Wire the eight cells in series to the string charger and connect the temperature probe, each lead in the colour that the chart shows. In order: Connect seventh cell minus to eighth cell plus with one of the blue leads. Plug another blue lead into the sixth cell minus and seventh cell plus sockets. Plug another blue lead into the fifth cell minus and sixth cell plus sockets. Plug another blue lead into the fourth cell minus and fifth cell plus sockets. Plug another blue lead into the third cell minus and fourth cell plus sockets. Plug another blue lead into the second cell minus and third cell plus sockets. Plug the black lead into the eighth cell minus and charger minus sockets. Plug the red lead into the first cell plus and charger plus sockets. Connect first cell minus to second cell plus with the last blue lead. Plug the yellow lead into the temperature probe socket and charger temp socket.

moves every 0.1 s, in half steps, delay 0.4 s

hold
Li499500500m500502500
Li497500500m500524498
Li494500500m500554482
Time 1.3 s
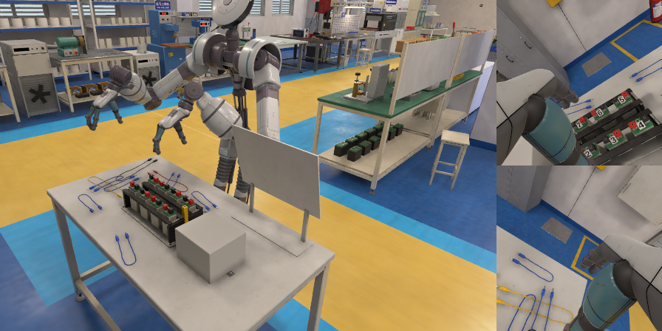C527 R330651654500600500431500428119t521486652i530630654m506630655e351651775 L422651594501600500569500572119t521513652i530370654m506370654e531666612

Li493500499m502566454
Lm503547449
Lm502520464
hold
Lm500502492
Lm500500494
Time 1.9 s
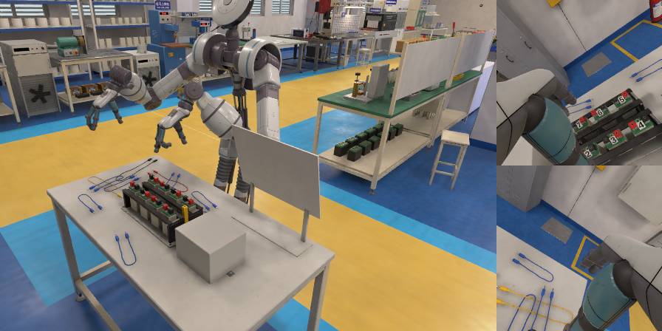C527 R330651654500600500431500428119t521486652i530630654m506630655e351651775 L422651594501600500569500572089t521514652i523373654m507435622e531666612

Ri499500500m500498500
Ri497500500m500476498
Ri494500500m501446482
Ri493500499m502434454
Rm502453449
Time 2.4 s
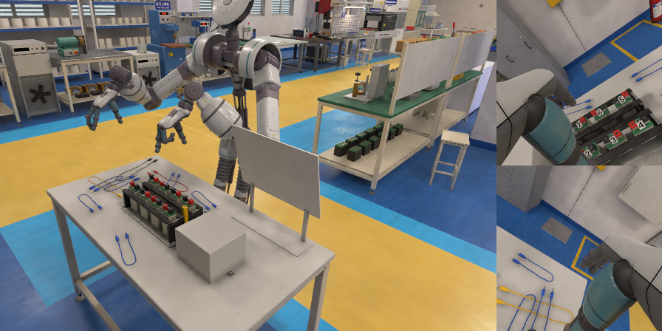C527 R330651654500600500431500428119t521486652i530630654m506630655e351651775 L422651594501600500569500572083t521514652i522375654m508446594e531666612

Rm502480464
hold
Rm500498492
Rm500499494
B497499502
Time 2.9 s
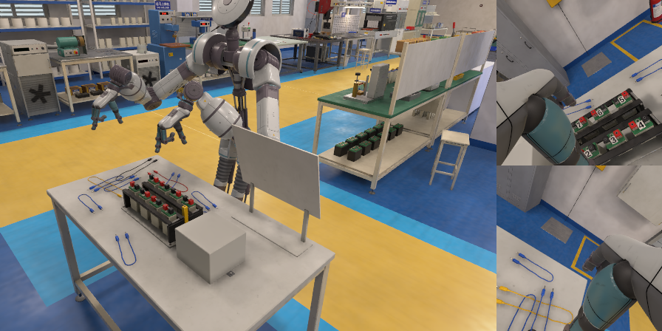C527 R330651654500600500431500428084t521486652i522626654m508557606e351651775 L422651594501600500569500572084t521514652i522375654m508445593e531666612

Rm500500498 B488497509
B476493518
B464489527
B454486534
B446484540
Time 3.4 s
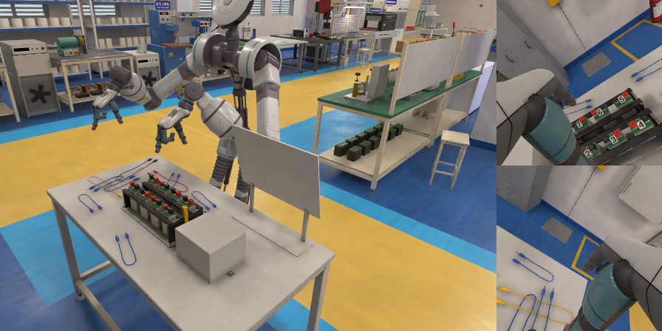C527 R330651654500600500431500427083t521486652i522625654m508554593e351651775 L422652594501600500569499573084t521514652i522375654m508445593e531666613

B440482544
B437480547
B436479548
B437480548
B441481545
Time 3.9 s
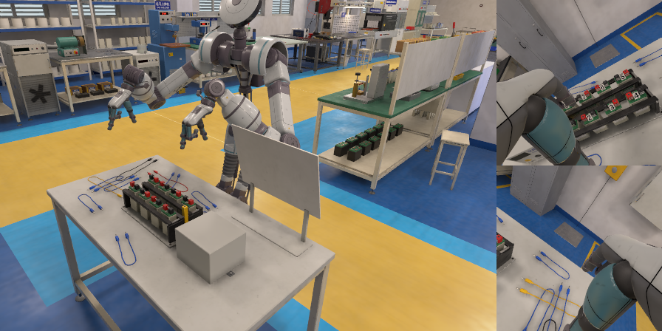C527 R350651658500600500440500420083t521486652i522625654m508554593e356651779 L449651609501600500560499580083t521514652i522375654m508445593e551666636

B447483541
B454486535
B464489527
B475493518
B487497510
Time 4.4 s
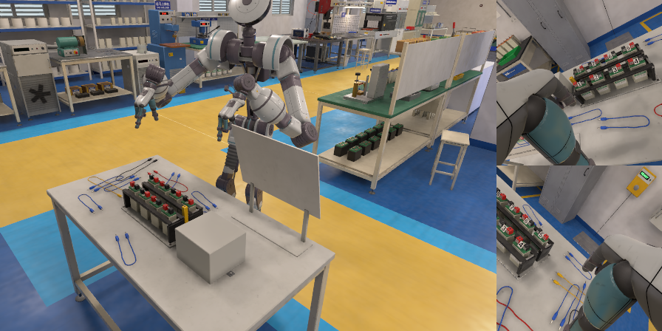C527 R376650667500600500453500412083t521486652i522625654m508554593e364651788 L481651634500600500547500588084t521514652i522375654m508445593e580666680

hold
hold
hold
hold
hold
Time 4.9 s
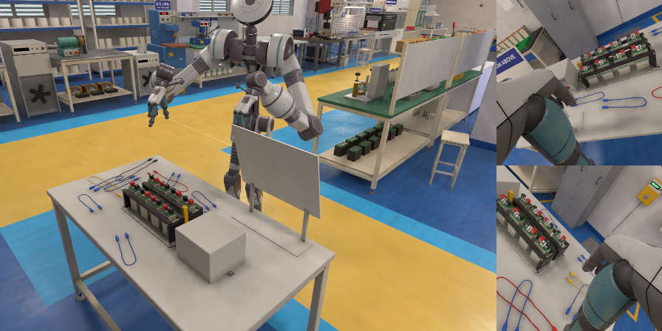C527 R390650674500600500461500408083t521486652i522625654m508554593e367651793 L497651650500600500539500592084t521514652i522375654m508445593e592666705

hold
hold
hold
hold
hold
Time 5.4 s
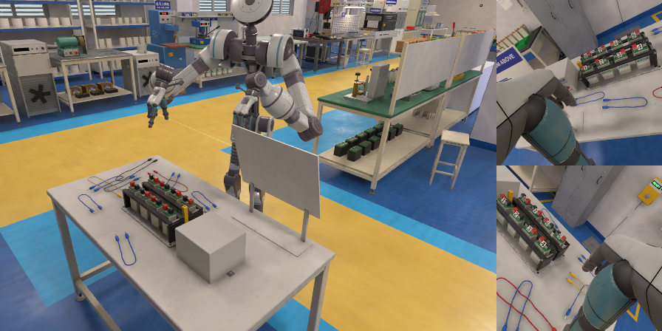C527 R390651672500600500461500408083t521486652i522625654m508554593e367651793 L497651649501600500539500592084t521514652i522375654m508445593e592666705

Rt500502501i499498501 L513496496498496502500t500498501i499502501
Rt500505501i499494500 L530494489495490503500t500495501i499506500
Rt500508501i500491500 L557490475493482507500t500492501i500509500
Rt500511501i500490500 L579486464490476511500t500490501i500510500
Rt500512501i500490500 L594482459486470512500t500488501i500509500
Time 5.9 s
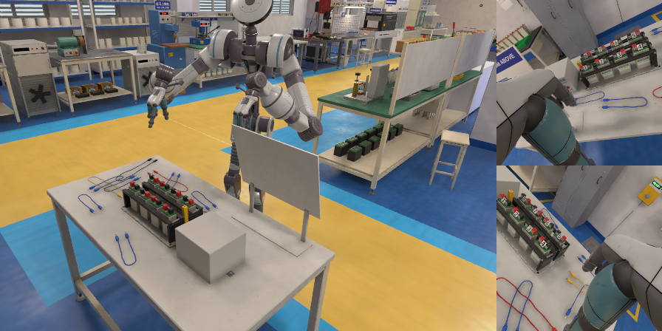C527 R390651672500600500461500408083t521486652i522625654m508554593e367651793 L497651649501600500539500592083t521514652i522375654m508445593e592666705

Ri500490500 L600480458486468512500i500510500
Rt500505499i500490500 L600480458486466512500t500495499i500511500
Rt500506499i500490500 L601480456484466512500t500494499i500511500
Rt500508499i500489500 L599482455484466510500t500492499i500511500
Rt499510500i500489500 L601482454484466510500t499490500i500511500
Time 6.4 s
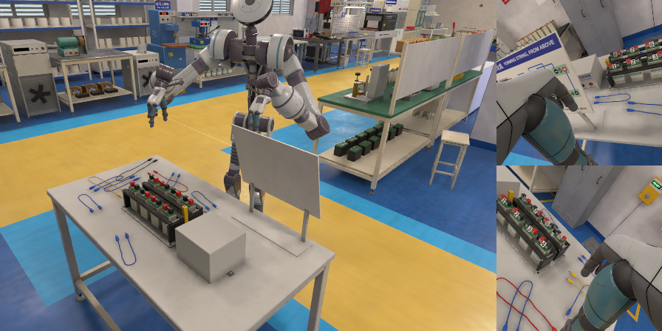C527 R390651672500600500461500408061t522501654i521610655m508554593e367651793 L515648640493599491519510598062t522499654i521389655m508445593e603666711

Rt500510500i501489500 L601482454484466512500t500489500i501511500
Rt500511500i501489500 L599482455486466512500t500489500i501511500e526504537
Rt500510500i501489500 L594482457486468510500t500489500i501511500
Rt500510500i501494500 L586482459487470508500t500490500i500505500
Rt500510500i500495500 L564490470489478506500t500490500i501505500
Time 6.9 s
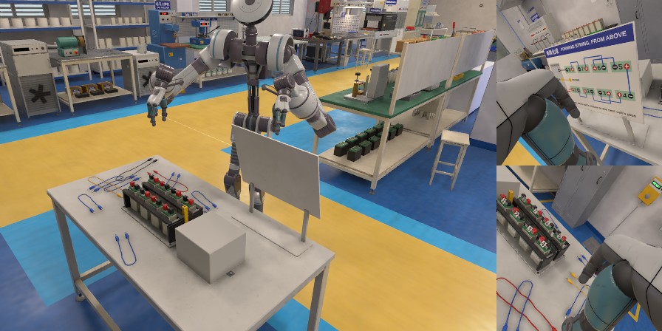C527 R390651672500600500461500408041t521512653i522594655m508554593e367651793 L541643628488596475487523596042t521488653i522406655m508445593e615667723

Rt500511500i500496500 L540494480493486505500t500490500i500504500
Rt500511500 L520498491496492501500i500501500
Rt500506498i501492498m500500499 Lt501494498i501508498m500500499
Rt500499500i500499500m500501500 Lt500499500i500501500m500501500
Rt500501500m500500501 Lt500498500
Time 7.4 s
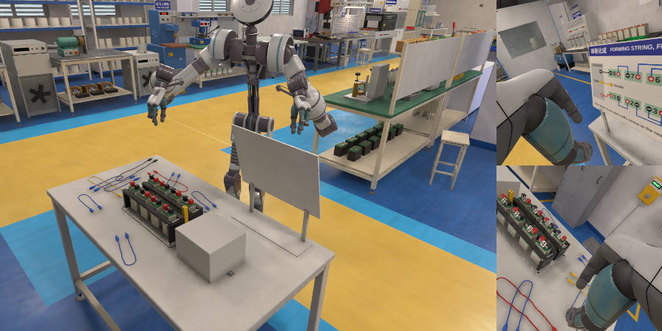C527 R390651672500600500461500408019t521528653i523582655m508554593e367651793 L563638618487592462463531588020t521472653i523418655m508445593e619668730

Rt500504500i500497500m501500500 Lt500498501m500500501
Rt500500501i500501500m500500501 Lt500495499i501505499m500500499
Rt500500501i500501500 L496500501500504498500t499500500i500499500m500499500
Rt500500501i500504500 L489500502499510494500t499500500
Rt500501500 L481500505496518487500t500501501
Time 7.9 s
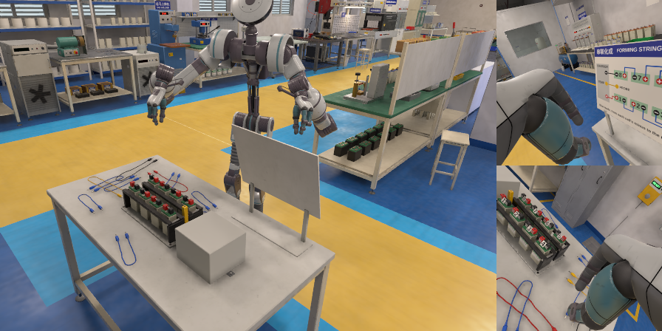C527 R390651672500600500461500408011t521535653i523578655m508554593e367650793 L564638618487591461461532586011t522465653i523421655m508446593e619669731

L475500506494524485500
L470500507493530483500
L468500507493532481500m500501500e543472507
L468502509493534479500
L468500509491534478500
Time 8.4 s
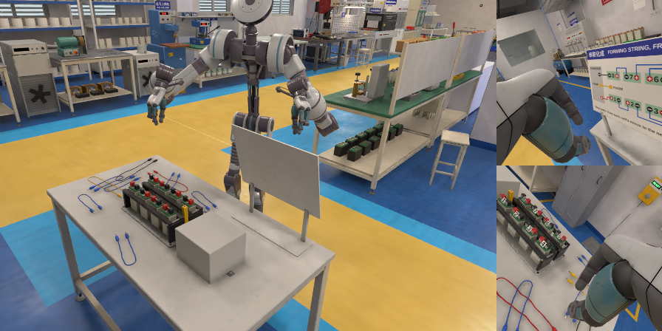C527 R390651672500600500461500408010t521536654i524579654m508554593e367650793 L562638618490591460471535589010t521464653i523421655m508445593e621668731

L468500509491534480500
L468502509493534481500
L468500507493534481500
L468500507493534481500
L468502509493534481500
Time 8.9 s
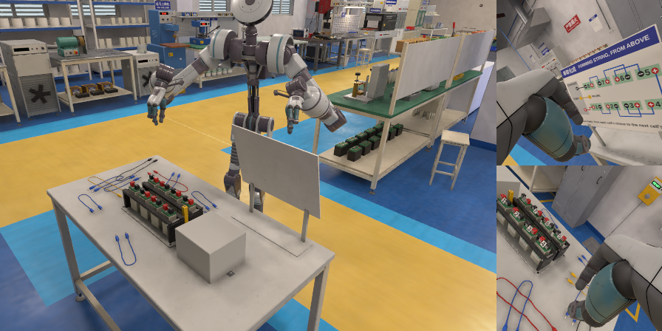C527 R390651672500600500461500408010t521536654i524580654m508554593e367651793 L554638620495590457501543590010t521464654i523421655m508446593e631660733

L468502509493534481500
L468500509493534481500
L470500509493534481500
L470500509495534481500
L468502507495534481500
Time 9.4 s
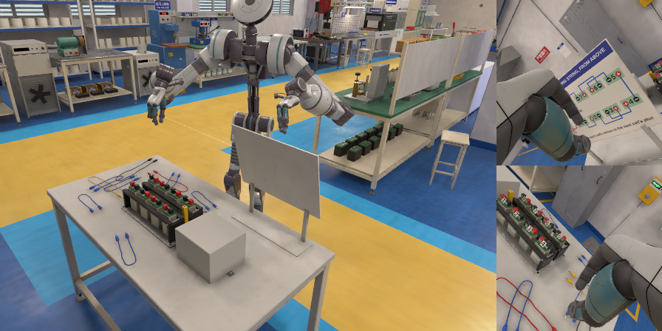C527 R390651672500600500461500408010t521536654i524580654m508554593e367651793 L546638622499588452539545580010t521464654i523421655m508446593e640650732

L468500507493534481500
L468502507493534481500
L470500507493534481500
L470500507493534479500
L470500507493534479500
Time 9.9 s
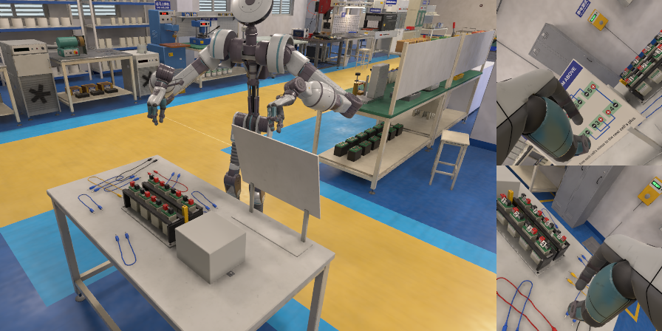C527 R390651672500600500461500408010t521536654i524580654m508554593e367651793 L537638624500585447569539562010t521464654i523421655m508446593e648636727

L470500507495534481500
L470500507495534481500
L470500507493534481500
L468500507493534479500
L470500509493534479500
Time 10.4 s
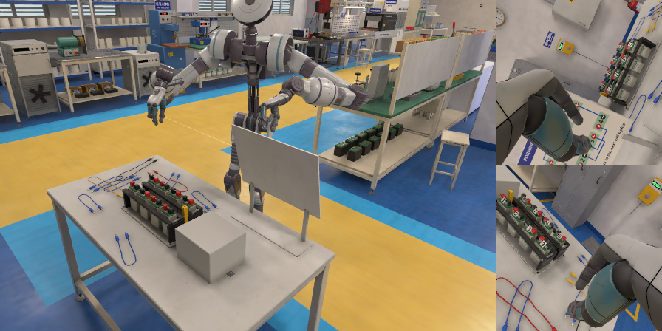C527 R390651672500600500461500408010t521536654i524580654m508554593e367651793 L530639625500581442588527538010t521464654i523421655m508446593e651622720

L470500507495532481500
L475502506497530483500
L481500505496522487500
L487500504497514491500
hold
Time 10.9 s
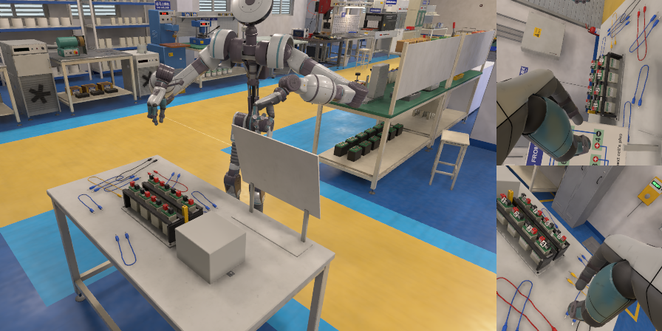C527 R390651672500600500461500408010t521536654i524580654m508554593e367651793 L521639628496577437599509505010t521464654i523421655m508446593e649617712

hold
hold
B501499501
B503496504
B506490509
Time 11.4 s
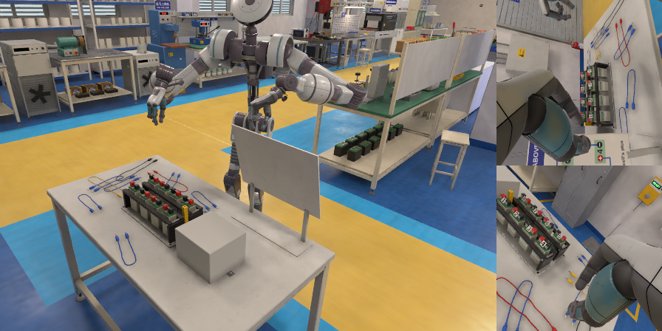C527 R390651672500600500461500408010t521536654i524580654m508554593e367651793 L517639628494576436600500491010t521464654i523421655m508446593e645618707

B509485514
B512480519
B515476523
B517472526
B519469529
B521466532
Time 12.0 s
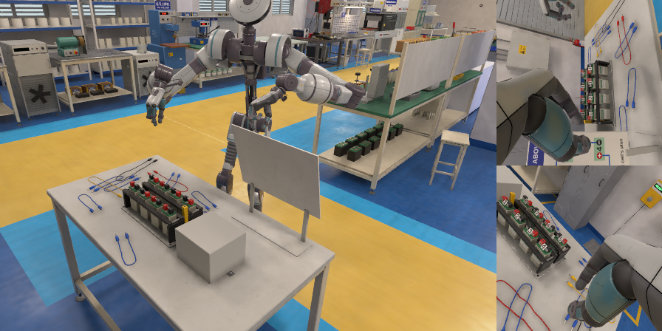C527 R389651668500600500464500407010t521536654i524580654m508554593e363651789 L518639628495576436600501494010t521464654i523421655m508446593e643618710

B523464535
B524463536
B524463536
B524463536
B523463535
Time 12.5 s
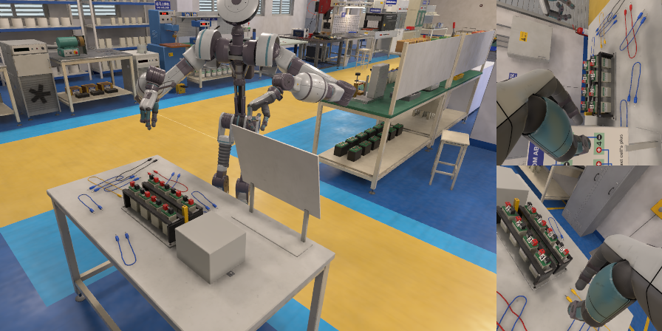C527 R384651653500600500474500403010t521536654i524580654m508554593e347651772 L517639627502576436600501504010t521464654i523421655m508446593e634617720

B522465534
B520467532
B519470529
B517473526
B514477522
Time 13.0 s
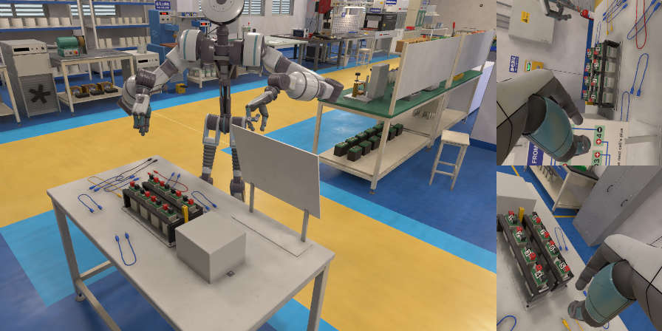C527 R382651635500600500486500401010t521536654i524580654m508554593e330651746 L516639624510576436599501516010t521464654i523421655m508446593e620617733

B511482518
B508487513
B505491508
L504500503500502500500
hold
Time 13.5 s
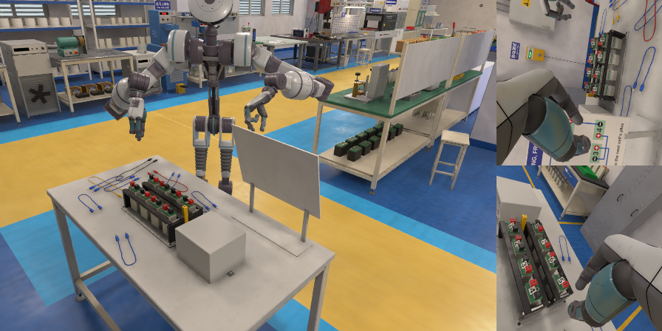C527 R381651619500600500496500400010t521536654i524580654m508554593e318651725 L516639623517577438596500527010t521464654i523421655m508446593e609617741

L502500500500500500500
hold
hold
L498500500
hold
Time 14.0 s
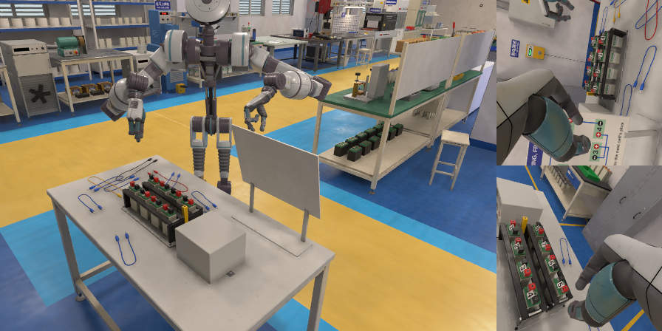C527 R382651616500600500498500400010t521536654i524580654m508554593e316651720 L516639623518576438596500528010t521464654i523421655m508446593e606617743

hold
hold
R490510496500504500500
R477522492500508500500
R458542487500516500500
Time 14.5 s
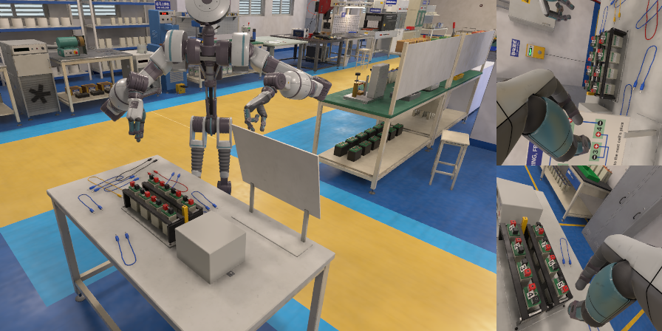C527 R382651616500600500498500400010t521536654i524580654m508554593e316651720 L516639623518577438596500528010t521464654i523421655m508446593e606617743

R440558484498524500500
R428572480498528502500
R425574477498530502500
R423574477498530502500
R423578477498530502500
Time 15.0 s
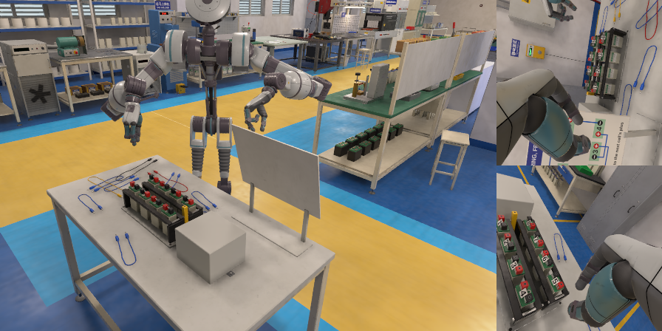C527 R376657614500600500490500400010t521536654i524580654m508554593e315652722 L517639623518577438596500528010t521464654i523421655m508446593e606617743

R421578477498530502500
R421576477498530502500
R423576477498532502500e506514513
R423576477498532502500
R423578475497530504500
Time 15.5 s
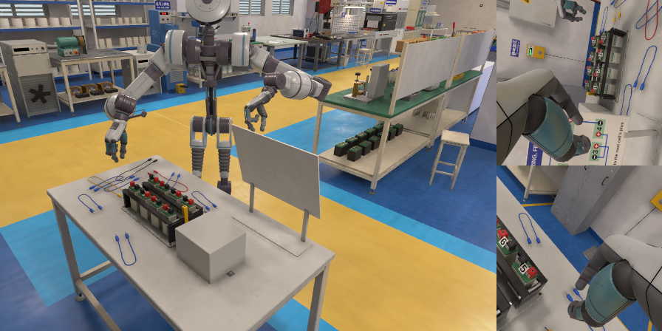C527 R358674609500600499467500406010t521536654i524580654m508554594e314656731 L516639623518577438596500528010t521464654i523421655m508446593e606617743

R425576477497530504500
R432578481497528504500
R442578482498522502500
R462576488498514502500
R481568493498508502500
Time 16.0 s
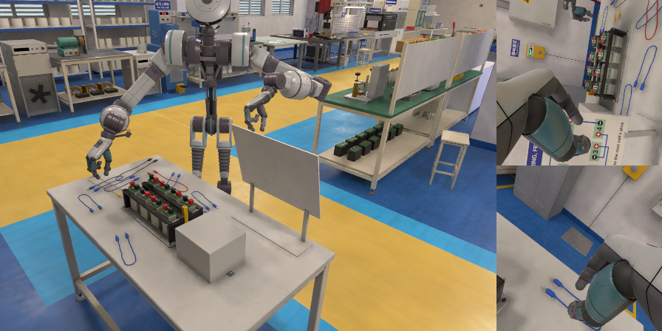C527 R337694603499600499442499418010t521536654i524580654m508554594e316660734 L516639623518576438596500528010t521464654i523421655m508446593e606617743

R494552497m500500499e512510502
R498532500e504504503
R500512500
hold
hold
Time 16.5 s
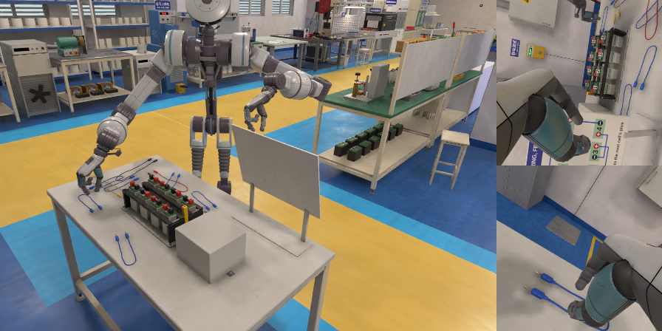C527 R325716599499600499429498429010t521536654i524580654m508555593e322665733 L516639623518577438596500528010t521464654i523421655m508446593e606617743

R500500500
R500502498
R507506493
R517510485
R529516474
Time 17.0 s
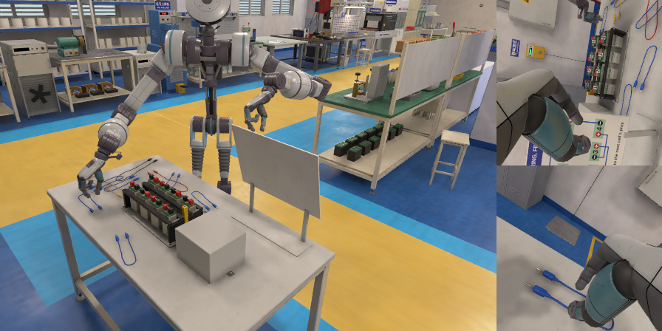C527 R325718599498600498429497429010t521536654i524580654m508555593e322665733 L516639623518576438596500528010t521464654i523421655m508446593e606617743

R536520465
R536522467
R531522473
R519522483
R510522491
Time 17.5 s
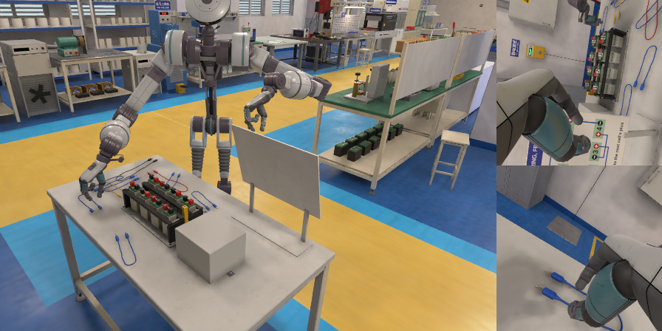C527 R329721595498600498429497429010t521536654i524580654m508555593e325666730 L516639623518576438596500528010t521464654i523421655m508446593e606618743

R503518496
R500518500
R500514500
R500510500
R500510500
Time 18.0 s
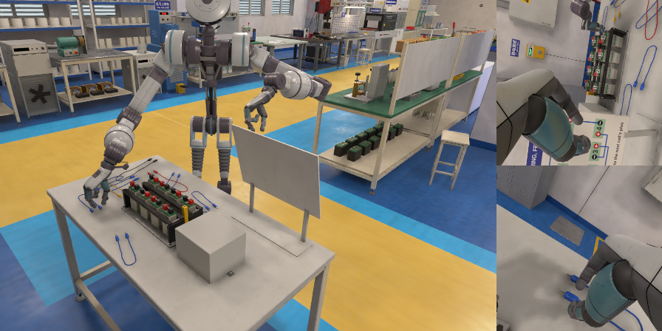C527 R334726590498600498429497429010t521536654i524580654m508555593e333668724 L516639623518577438596500528010t521464654i523421655m508446593e606618743

Rt501500500
hold
Rt501500500
Rt501502500i499501501
Rt501505500i500497501
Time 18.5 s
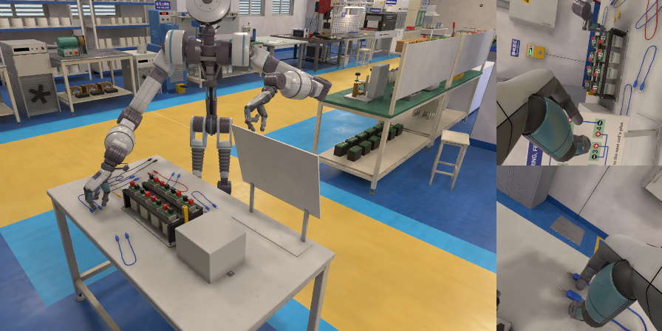C527 R334728590498600498429497429010t521537653i524580654m508555593e333668724 L517639623518576438596500528010t521464654i523421655m508446593e606617743

hold
Rt501506500i501494500
Rt501506500i501493500
Rt501507500i501493500
Rt501508499i501493499
Rt501509499i501493500
Rt501507498i500496499
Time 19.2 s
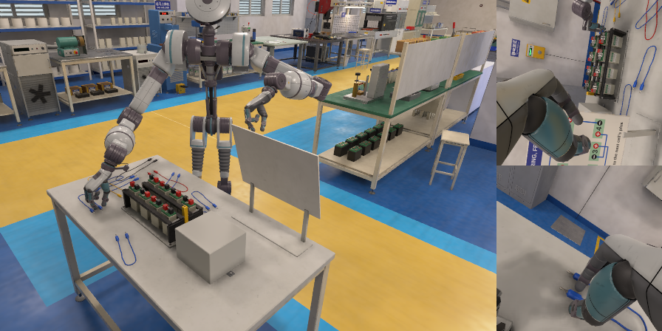C527 R335728590499600498429498429006t521538654i524576655m508554593e333668724 L517639623518577438596500528010t521464654i523421655m508446593e606618743

Rt501511497i501491497m500500497
Rt502516495i502487494m500499496
Rt502517495m500500496
Rm500500496
Rm500500496
